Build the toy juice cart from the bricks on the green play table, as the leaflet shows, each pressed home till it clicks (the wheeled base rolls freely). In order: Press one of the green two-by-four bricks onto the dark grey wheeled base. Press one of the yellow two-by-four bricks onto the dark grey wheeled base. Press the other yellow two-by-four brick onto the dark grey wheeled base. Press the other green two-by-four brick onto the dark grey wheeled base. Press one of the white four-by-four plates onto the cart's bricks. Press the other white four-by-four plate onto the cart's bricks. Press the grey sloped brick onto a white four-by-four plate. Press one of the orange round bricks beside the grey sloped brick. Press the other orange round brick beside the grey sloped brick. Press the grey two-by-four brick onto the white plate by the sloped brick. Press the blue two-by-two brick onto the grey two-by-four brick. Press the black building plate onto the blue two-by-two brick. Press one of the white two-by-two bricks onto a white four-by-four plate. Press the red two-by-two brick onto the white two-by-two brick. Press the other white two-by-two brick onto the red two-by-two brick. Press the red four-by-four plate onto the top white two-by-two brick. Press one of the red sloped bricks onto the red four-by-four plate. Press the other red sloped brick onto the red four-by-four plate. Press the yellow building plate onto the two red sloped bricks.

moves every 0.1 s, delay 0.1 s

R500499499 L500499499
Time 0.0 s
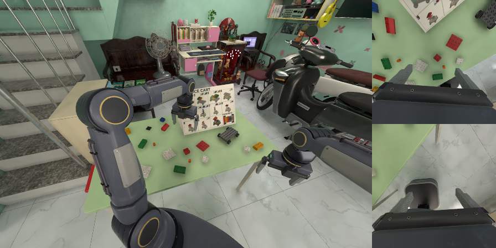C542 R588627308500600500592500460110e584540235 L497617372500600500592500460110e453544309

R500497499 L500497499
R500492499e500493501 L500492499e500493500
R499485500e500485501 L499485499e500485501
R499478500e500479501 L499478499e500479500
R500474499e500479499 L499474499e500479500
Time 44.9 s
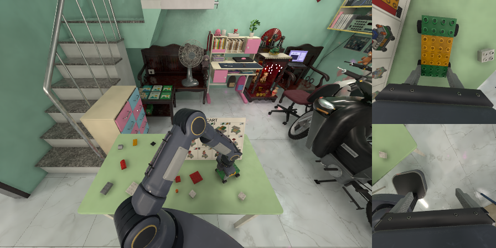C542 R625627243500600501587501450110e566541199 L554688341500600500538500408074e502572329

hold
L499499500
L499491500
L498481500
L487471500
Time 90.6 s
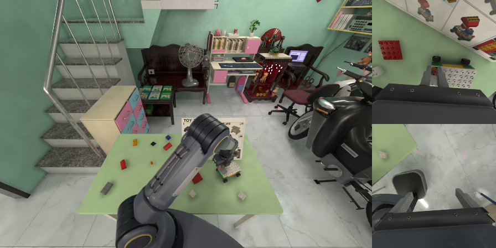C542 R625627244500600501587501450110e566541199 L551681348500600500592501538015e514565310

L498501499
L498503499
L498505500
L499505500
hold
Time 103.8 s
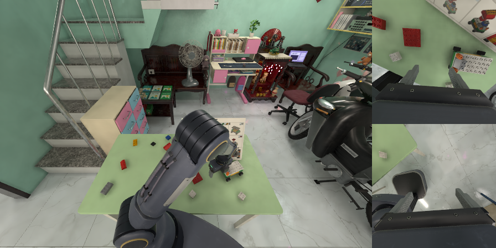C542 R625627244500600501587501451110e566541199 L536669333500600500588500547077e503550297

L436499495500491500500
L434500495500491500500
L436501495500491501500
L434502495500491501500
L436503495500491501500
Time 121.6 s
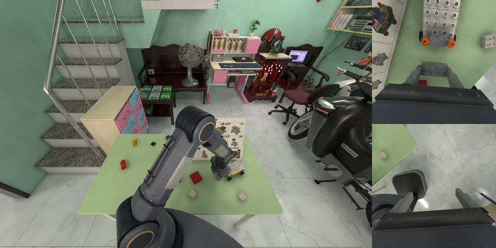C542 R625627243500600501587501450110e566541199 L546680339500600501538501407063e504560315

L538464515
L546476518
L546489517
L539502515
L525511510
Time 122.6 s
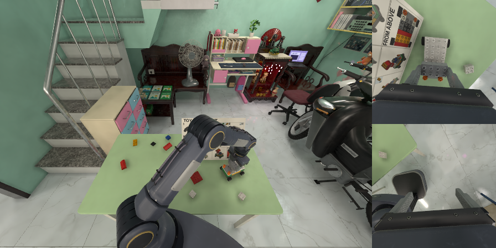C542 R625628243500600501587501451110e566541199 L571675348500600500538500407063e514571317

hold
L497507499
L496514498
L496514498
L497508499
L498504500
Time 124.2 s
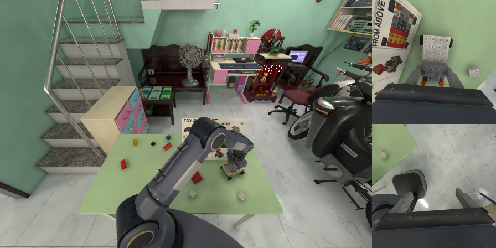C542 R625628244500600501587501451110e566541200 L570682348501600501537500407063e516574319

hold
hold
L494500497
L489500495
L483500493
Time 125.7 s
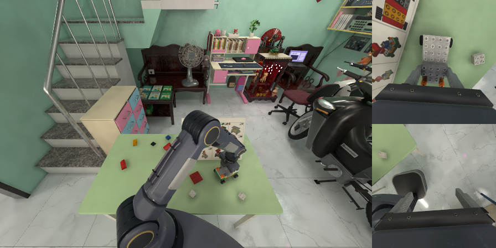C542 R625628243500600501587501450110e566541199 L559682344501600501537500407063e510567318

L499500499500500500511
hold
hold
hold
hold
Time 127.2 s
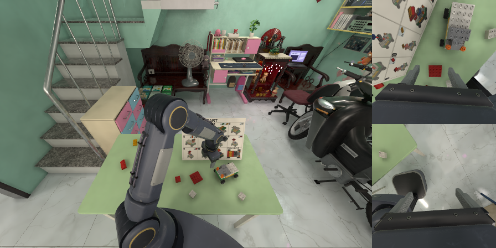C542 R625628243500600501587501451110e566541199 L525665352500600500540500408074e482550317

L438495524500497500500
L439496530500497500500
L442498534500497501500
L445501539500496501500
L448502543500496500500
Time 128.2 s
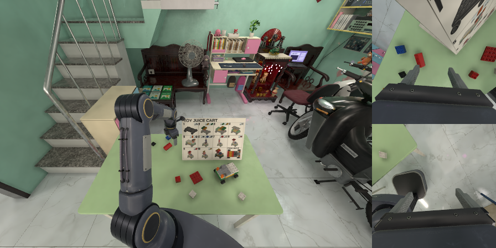C542 R625628243500600501587501450110e566541199 L473668395501600500554500416074e459562334

L474519556500492501500
L479527554501490500500
L483533549501488500500
L489536535501488500500
L496532518501490500500
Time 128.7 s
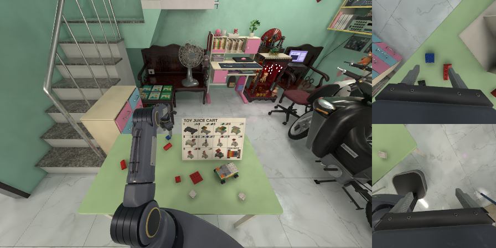C542 R625627243500600501587500451110e566541199 L462684421500600499569499428074e459589350

L500518506501494500500
L501506502
hold
L500499499501500500500
hold
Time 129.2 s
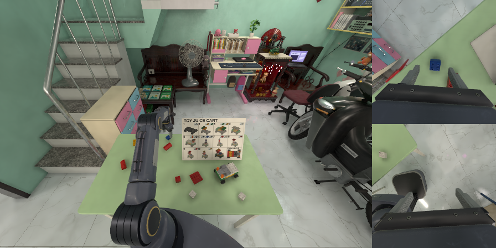C542 R625627243500600501587500450110e566541199 L462687422500600500572500430074e459594352

hold
hold
hold
L501499499
hold
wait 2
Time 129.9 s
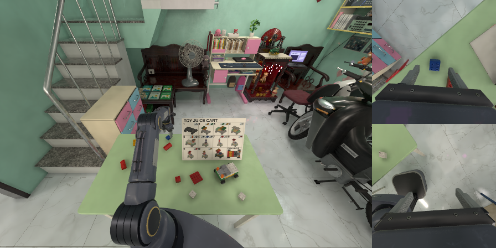C542 R625627243500600500587500450110e566541199 L462687422500600500572500430074e460593352

L500511498500500500472
L500522497
L500524497
L499516499
L499508499
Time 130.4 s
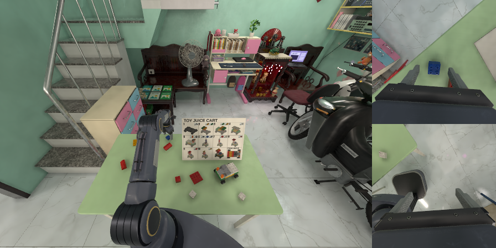C542 R625627243500600500587500450110e566541199 L462695422500600500572500430063e460598353

hold
L500499499
hold
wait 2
L500499499500501500474
hold
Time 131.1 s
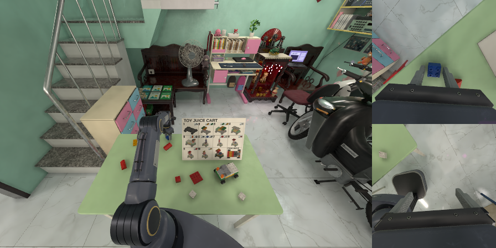C542 R625627243500600500587500450110e566541199 L462696421500600500571500430046e460599353

L500499499500500500500
hold
hold
hold
hold
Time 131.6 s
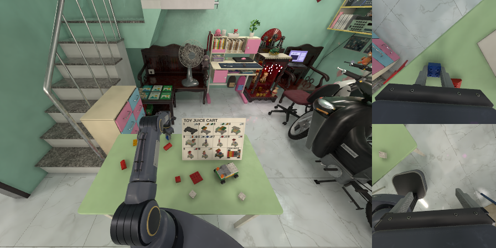C542 R625627243500600500587500450110e566541199 L462696421500600500571500430031e460599353

hold
L498494498
L496485494
L495474482500501500500
L496466465500502500500
L503464450500503500500
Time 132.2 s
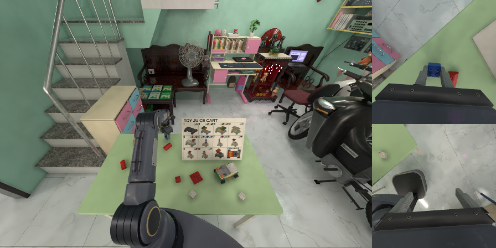C542 R625627243500600500587500450110e566541199 L461687414500600501571500429031e458585348

L515468444
L526475444499502500500
L534479446499503500500
L541483447499504500500
L546486449499504500500e522472473
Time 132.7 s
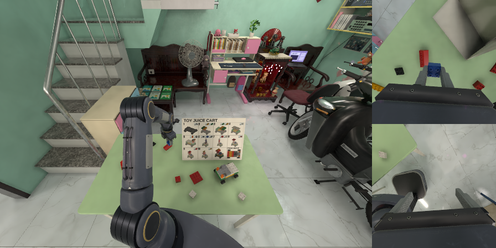C542 R625628243500600500587500450110e566541199 L477674384500600501566500425031e461560332

L547489453499503500500
L552490455499503500500
L553492458500504500500
L556494460500505500500
L557496464500505500500
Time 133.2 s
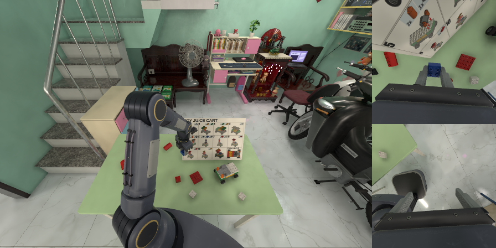C542 R625628243500600500587500450110e566541199 L501670364500600501562501421031e474551321

L559497466499506500500
L559499469499506500500
L560500472500507499500
L563502475500508499500
L563503479500509499500
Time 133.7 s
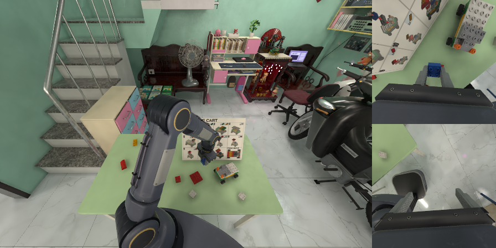C542 R625628243500600500587500450110e566541199 L536670348500600500550500414031e492553316

L560505484500509500500
L556506488500510499500
L543508493500509499500
L524509497500506499500
L510507499
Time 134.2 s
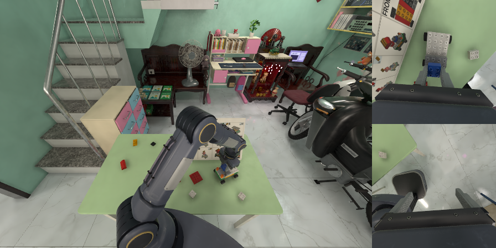C542 R625628243500600501587501450110e566541199 L558674343500600500538500407031e507563315

hold
L500500501
hold
L499499500
hold
hold
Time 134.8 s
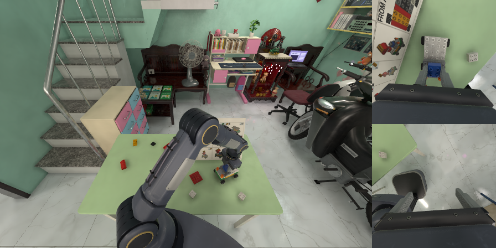C542 R625628243500600501587501450110e566541199 L559675344500600500538500407031e508563316

L498499500
hold
L498499500
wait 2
L499501499
L499502499
L499503500
L499503500
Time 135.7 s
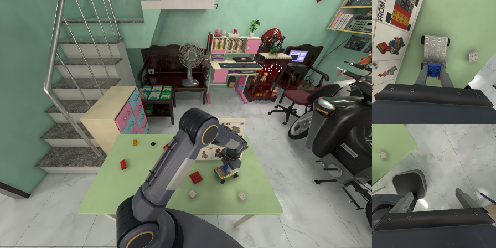C542 R625628243500600501587501450110e566541199 L559675343500600500538500407031e508564316

L499503500
L499504499
L499507499
L498510499500500501500
L497511499
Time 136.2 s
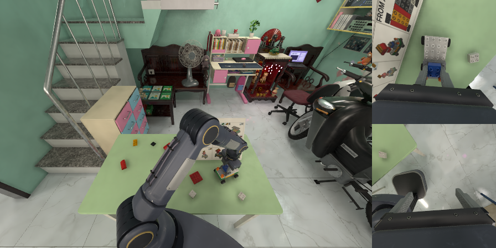C542 R625628244500600501587501451110e566541200 L560676344501600501538500407031e509564316

hold
L498504499
L497500499
hold
hold
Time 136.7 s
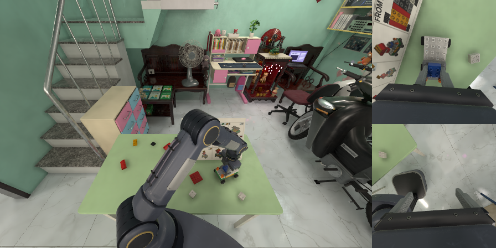C542 R625628243500600501587501450110e566541199 L559677344500600500538500407031e509564316

hold
hold
hold
L499500499500500500515
hold
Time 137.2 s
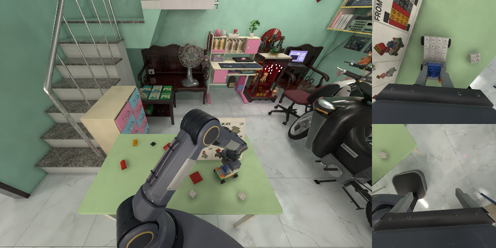C542 R625628243500600501587501450110e566541199 L559677344500600500538500407031e509565316

hold
hold
hold
hold
L499495500
L498484500
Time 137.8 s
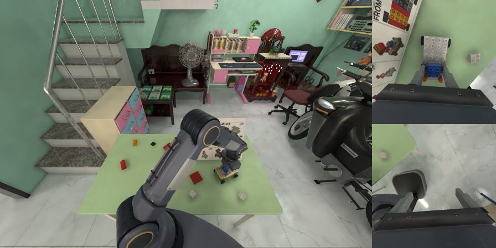C542 R625628243500600501587501450110e566541199 L559677343500600500538500407046e509564316

L491474502
L472471506500497500500
L452475511500494500500
L440485514500493500500
L435494517500493500500
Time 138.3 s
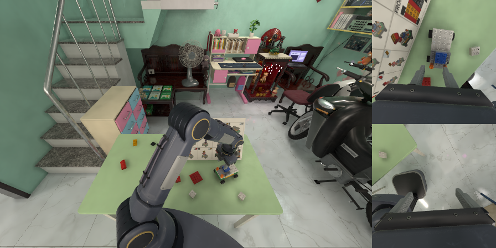C542 R625628243500600501587501450110e566541199 L542665348500600501544500410046e494554315

L435501518500493500500e466489504
L436503519500492500500
L435505521499492501500
L435507524500492501500
L437508525500492500500
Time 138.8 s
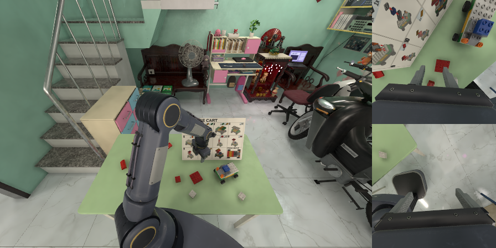C542 R625628243500600501587501451110e566541199 L513667357500600500554500416046e477550318

L439509526500492500500
L440510528500493500500
L440510531500492500500
L442511532500492500500
L443512533501492501500
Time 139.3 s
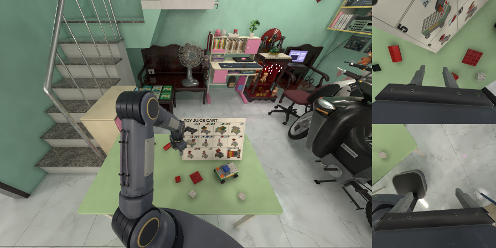C542 R625627243500600501587501450110e566541199 L481672372501600500566499425046e462554326

L444513535501493501500
L446513536500493500500
L447514537500493500500
L447515539501492500500
L450515539501493500500
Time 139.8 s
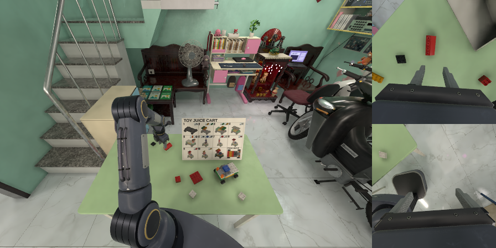C542 R625627243500600501587501451110e566541199 L453679391500600500575500434046e451567337

L454516536501493500500
L464515529501495500500
L477512520501496500500
L490506510
L497501502
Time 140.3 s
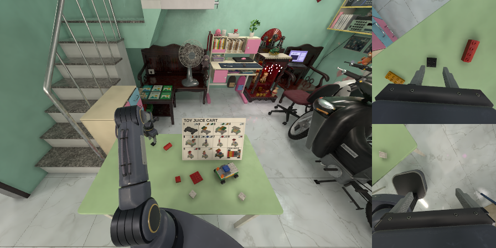C542 R625627243500600501587500450110e567541199 L434687406501600500581500442046e444581345

hold
L500499499
hold
hold
L502499499
hold
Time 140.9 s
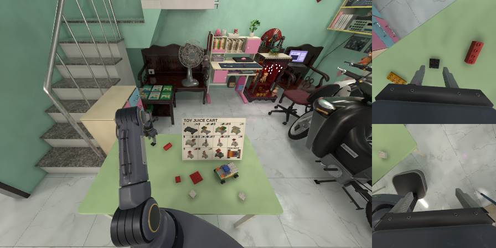C542 R625627243500600500587500450110e566541199 L434687406500600501581500442046e444581345

hold
L500499500
hold
L500500499
L499510499
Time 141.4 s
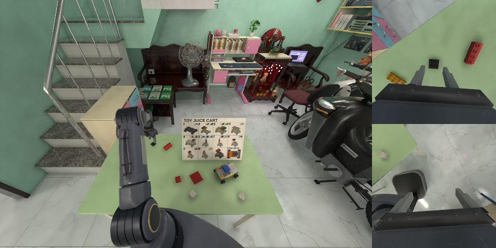C542 R625627243500600500587500450110e566541199 L434687407500600501581500442046e445581345

L499523499
L499527499
L499521499500500500500
L500510499
L500503499
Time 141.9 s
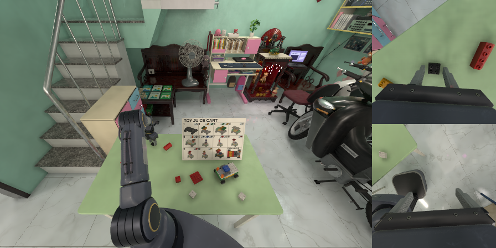C542 R625627243500600500587500451110e566541199 L434697406500600500581500442046e444588348

hold
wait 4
L499499499
hold
hold
hold
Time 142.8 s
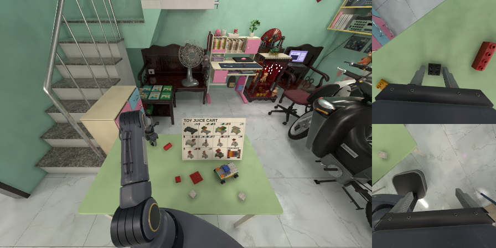C542 R625627243500600500587500450110e566541199 L434697406500600500581500442046e444588348

L500499500500500500474
hold
hold
hold
hold
hold
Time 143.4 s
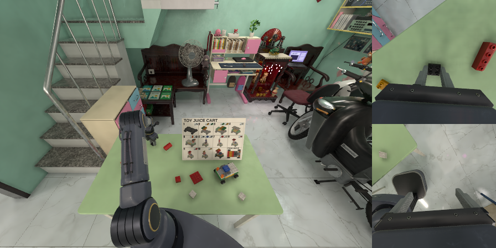C542 R625627243500600500587500450110e566541199 L434697407500600500581500442031e444588348

L500496499
L500487499
L505478494
L521477481500503500500
L537479468500506500500e520463484
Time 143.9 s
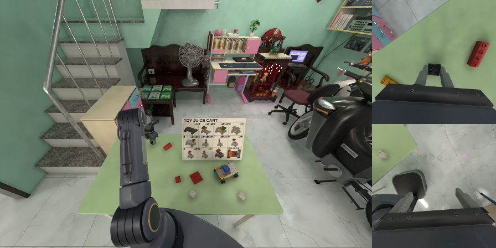C542 R625627243500600500587500450110e567541199 L439690402500600501580500440031e446581345

L547482461500507500500
L549484460499507500500
L550485461499507500500
L551485462499507500500
L552486463500507500500
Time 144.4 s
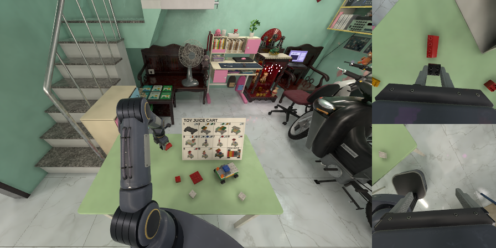C542 R625627243500600500587500450110e566541199 L462682384500600500572500431031e457563335

L553486464500507500500
L555486465500508500500
L554487468499508500500
L556488469499507500500
L556488470499507500500
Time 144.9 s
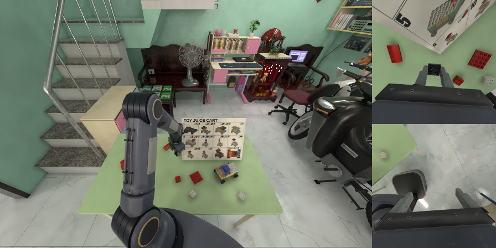C542 R625627243500600500587500450110e566541199 L494675366499600500562500421031e471554325

L555489473500507499500
L557489474500508499500
L559489475500508500500
L558490477500507500500
L560490479500507499500
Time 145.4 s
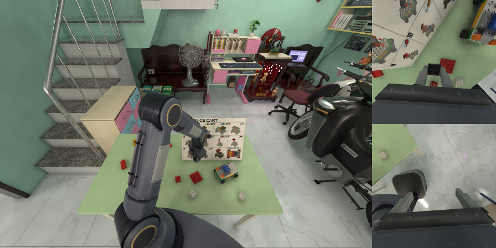C542 R625627243500600500587500450110e566541199 L524670353500600500551500414031e485552318

L559492481500507499500
L561493482500508500500e536509489
L560496483500507500500
L554499485500506499500
L543503489500505499500
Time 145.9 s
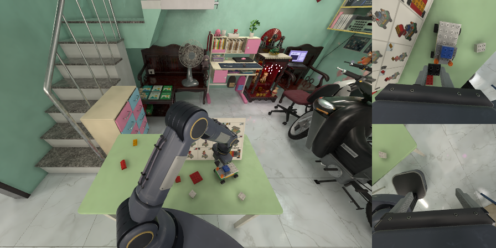C542 R625628243500600501587501450110e566541199 L551668345500600500541500409031e502557313

L526507493
L512509496
L503506499500501499500
hold
hold
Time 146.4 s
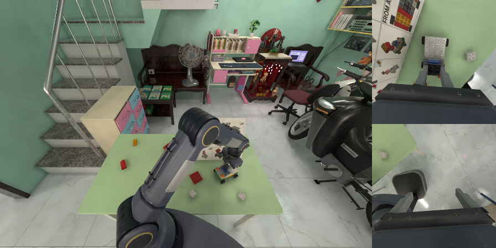C542 R625628243500600501587501451110e566541199 L559671344500600500537500407031e508561313

hold
hold
hold
L498499500
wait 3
L499501500
L499503500500499500500
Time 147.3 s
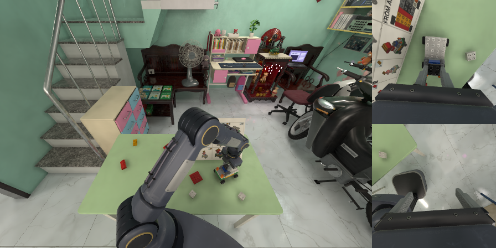C542 R625628243500600501587501450110e566541199 L559671344500600500537500407031e507561313

L499503499
L499502499
L499503499
L498504500
L498507500
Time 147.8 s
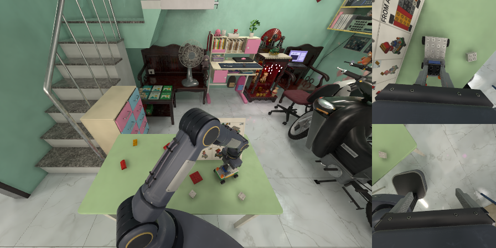C542 R625628243500600501587501450110e566541199 L559673344500600500538500408031e508562314

L498510500
L498509500
L497507499
L497504499
L497501499
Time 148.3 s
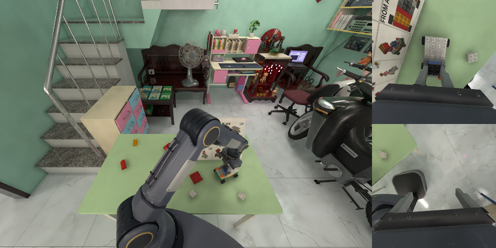C542 R625628243500600501587501450110e566541200 L559673344501600500538500408031e509563314

hold
hold
hold
L498501500500500501515
hold
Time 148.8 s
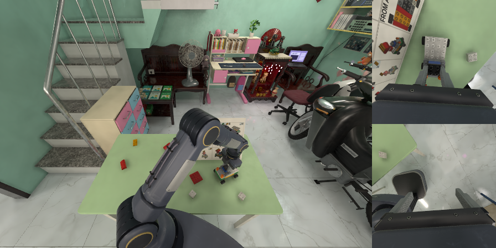C542 R625628243500600501587501450110e566541199 L559673344500600500538500408031e508563314

hold
hold
L499496499
L499487499
L502479495500499500500
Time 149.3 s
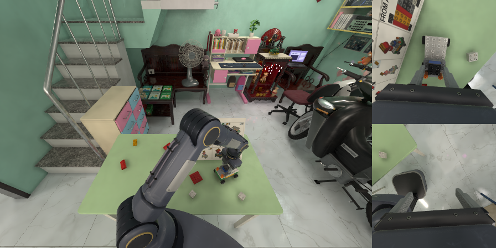C542 R625628243500600501587501450110e566541199 L559671343500600500538500408046e508562313

L511479479500494499500
L520488463500489500500
L526507454500486500500
L528525451500485500500
L526537453500486500500
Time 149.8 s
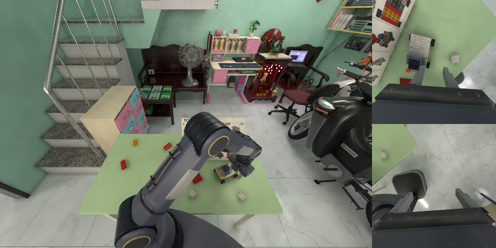C542 R625628243500600500587501450110e566541199 L569671326500600500555500416046e515561302

L523539459500487500500
L516534470500490499500
L510527480500494499500
L504514491
L501505497
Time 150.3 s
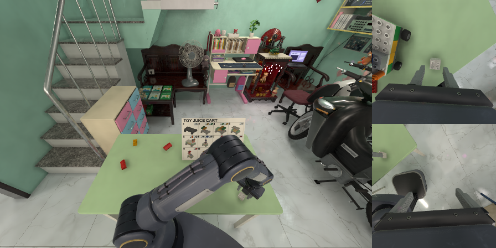C542 R625628244500600501587501450110e566541199 L577687312500600500567500426046e527571294

hold
hold
L499510499
L498521500
L498524500
L499515500
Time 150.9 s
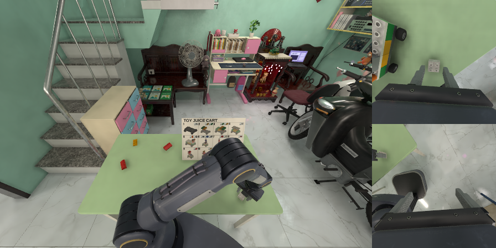C542 R625628244500600501587501450110e566541199 L577694312500600500567500425046e530575296

L499507499
hold
L499500500
hold
L499499500500500500474
hold
